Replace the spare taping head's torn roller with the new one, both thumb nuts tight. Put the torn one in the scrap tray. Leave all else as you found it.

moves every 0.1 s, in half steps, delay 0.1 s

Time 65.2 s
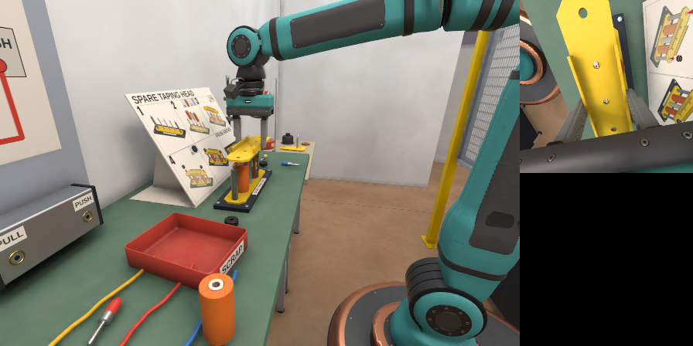C520 R500547414500600500403500523055

R560538396
R555558403
R551574412
R541590427
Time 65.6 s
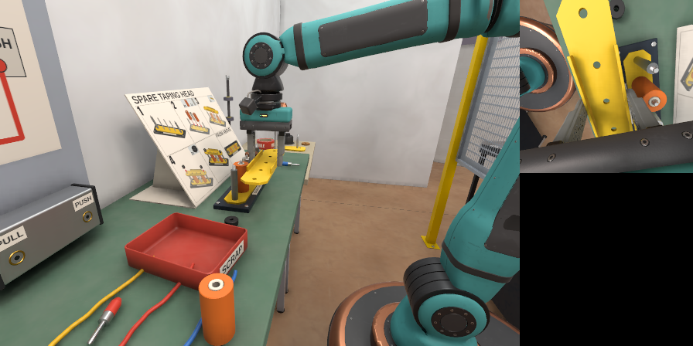C520 R510556397500600501403500523055

R530602446
R517598469
R509584486
R503558497
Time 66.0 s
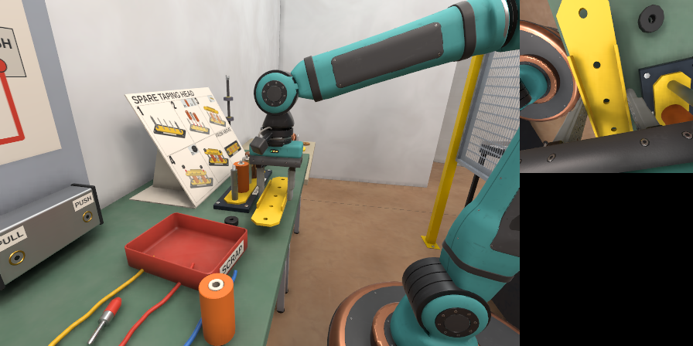C520 R514573390500600500403500523055

R502536500
R502518500
hold
hold
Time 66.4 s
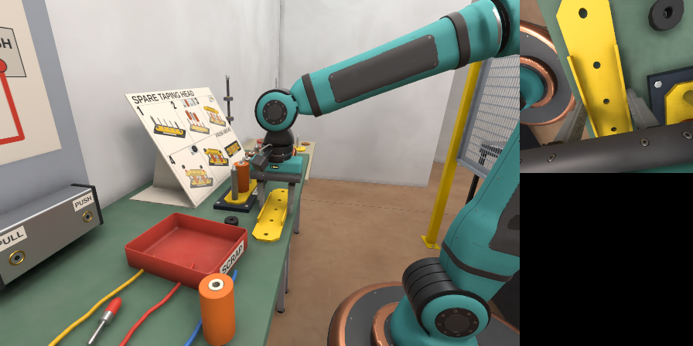C520 R514578390500600500403500523055

hold
R502498500500500500510
hold
hold
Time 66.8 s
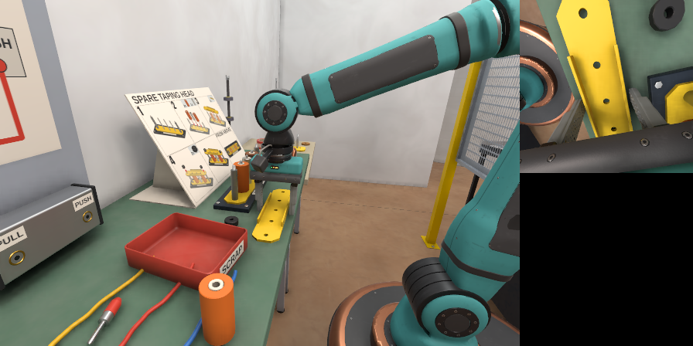C520 R514578390500600500403500523065

hold
R502494500
R502474500
R500450502502498501500
R499418513506486501500
R494396528510474500500
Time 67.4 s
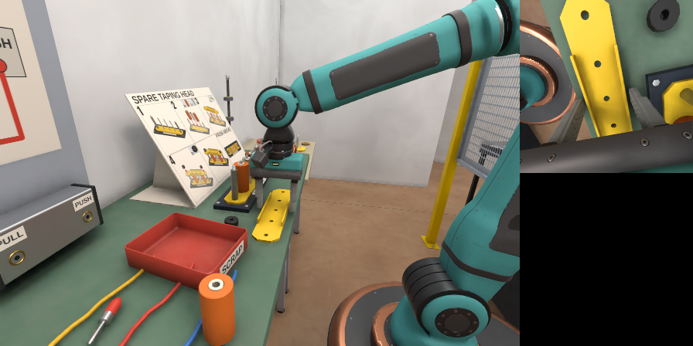C520 R514573390500600501402500522065

R486390552516460499500
R478396575518452499500
R469412594522444500500
R467424607524440501500
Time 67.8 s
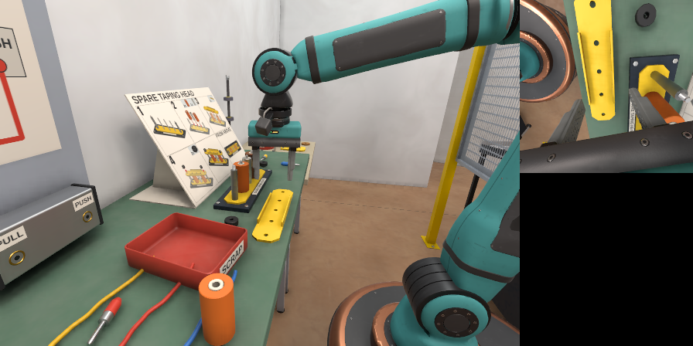C520 R511555399499600509400499498065

R463438616526438504500
R459450621525438506500
R457468623523440508500
R457486623522444510500
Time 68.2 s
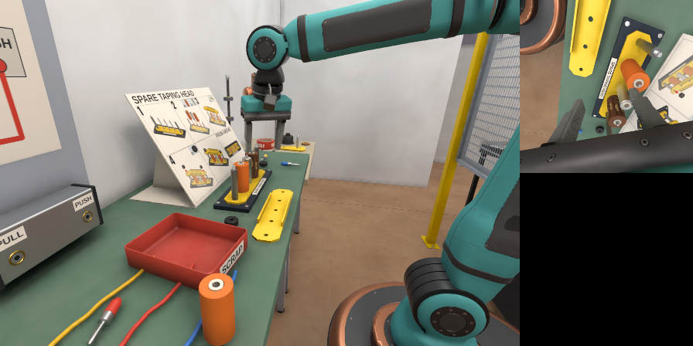C520 R504545419491597521407500462065

R464516607517454510500
R472546583513464510500
R484576549510476507500
R492588524506486505500
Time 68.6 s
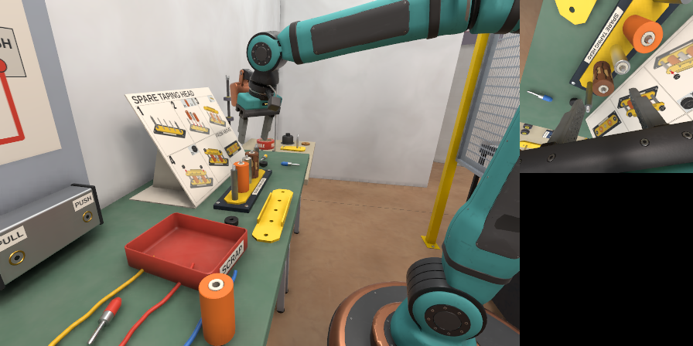C520 R498547435481595525420500441065

R499582507
R502562501
R503534500
hold
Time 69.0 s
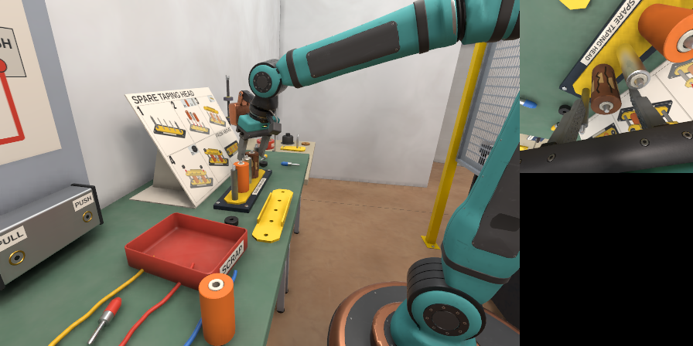C520 R497562438478594527423500436065

hold
R501498498
hold
R501498498500500500460
R501498498500500500460
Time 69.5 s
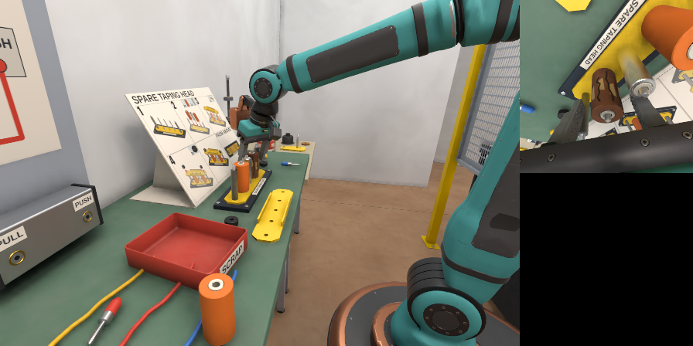C520 R497563438478594527423500436065

R501498498500500500460
R503498500500500500460
R503494500500500500490
R503474500500500500490
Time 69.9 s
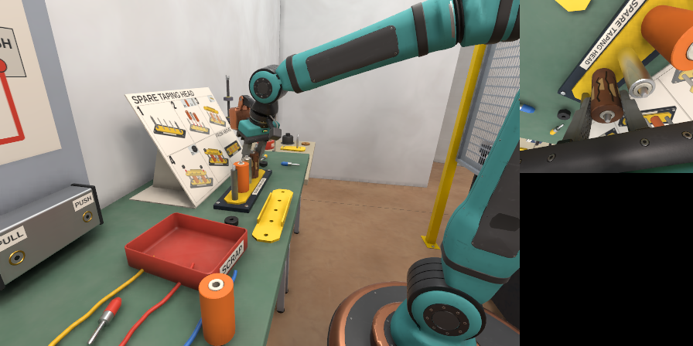C520 R497563438478594527423500436039

R501446498500500500490
R501410498
R501384498
R500370497502496501500
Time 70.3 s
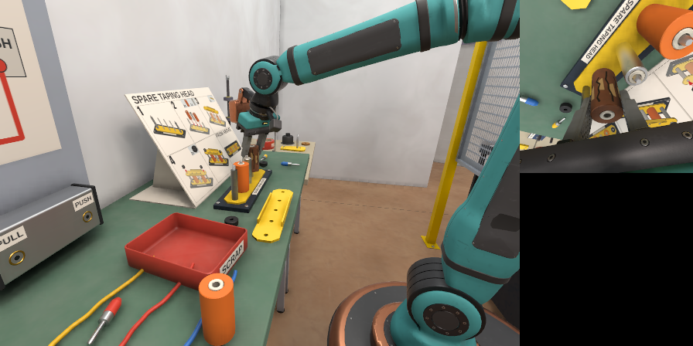C520 R497553438478594527423500436039

R496368489500490500500
R490382465500482500500
R482406436500476500500
R474442405500468500500
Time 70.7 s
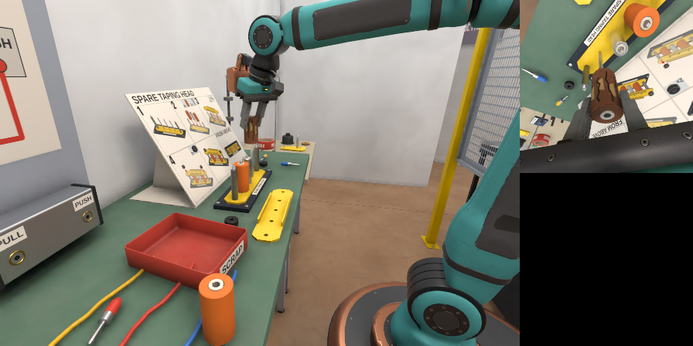C520 R496532435476594525428500431039

R467472383499464501500
R462500372499458501500
R461516369498456501500
R463530369498454501500
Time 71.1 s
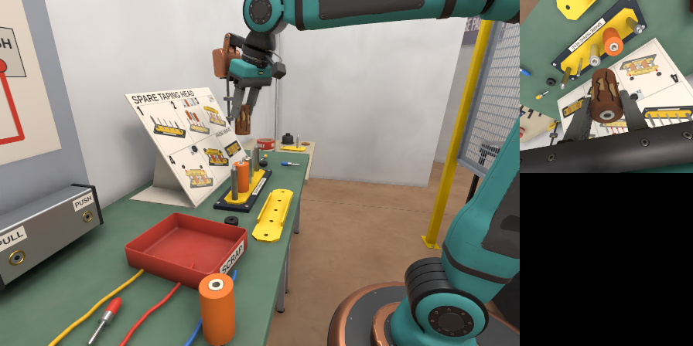C520 R490527416471594520445501417039

R464538369498454501500
R464542372498452501500
R466546373498452501500
R465550374498452501500
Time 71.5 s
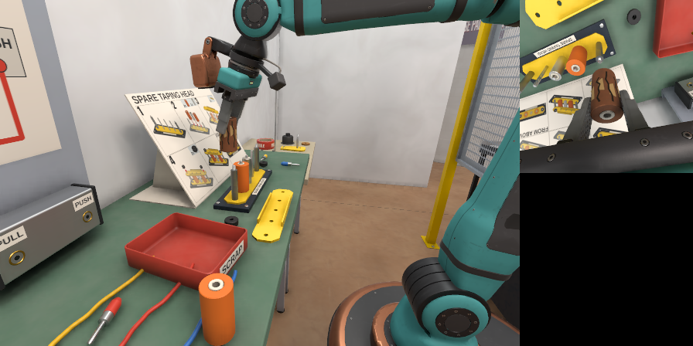C520 R483533394467594512470501405039

R467552374498454501500
R466554376498458500500
R467556377498460500500
R469556382498466500500
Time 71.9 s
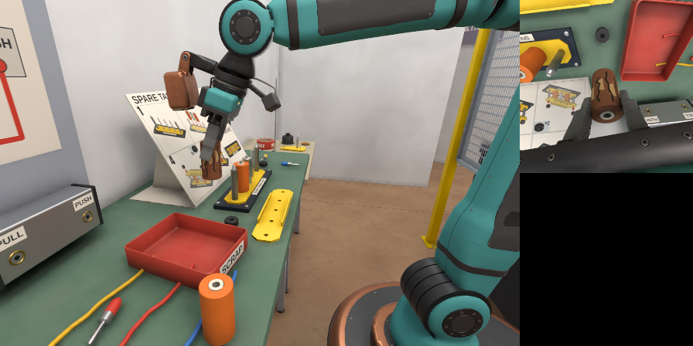C520 R477542372465594503496501400039

R470554388496470500500
R477544411498478500500
R483532434498486500500
R492518463498492500500
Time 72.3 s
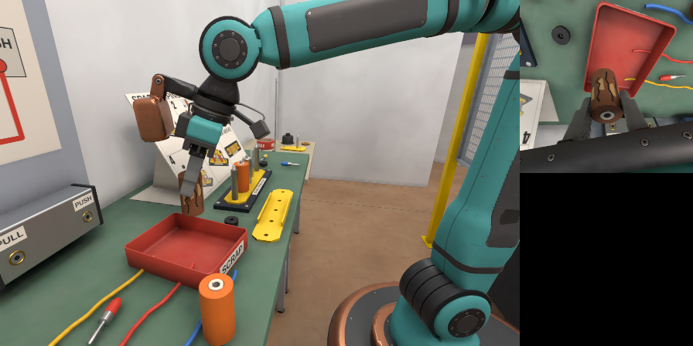C520 R472551354466594496512501401039

hold
hold
hold
hold
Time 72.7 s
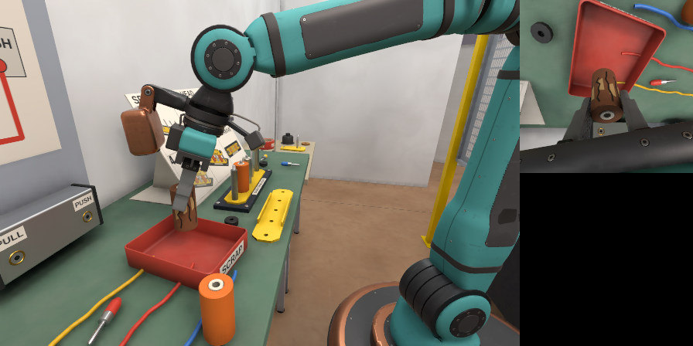C520 R471553351466594495515500401039

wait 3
R502498502
hold
hold
R502496500
hold
R502508500
R504528501
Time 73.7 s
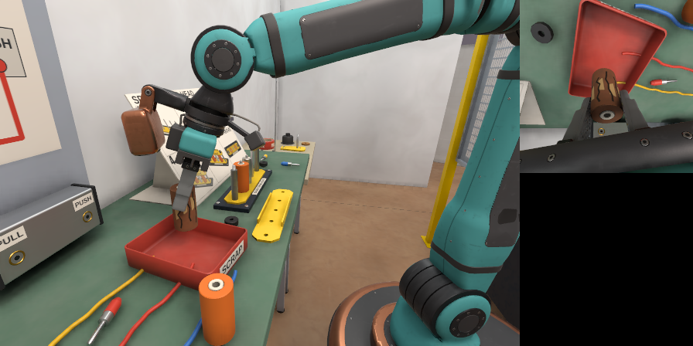C520 R471553351466594495515500401039

R504548501
R504558501
R504554501
R502540500
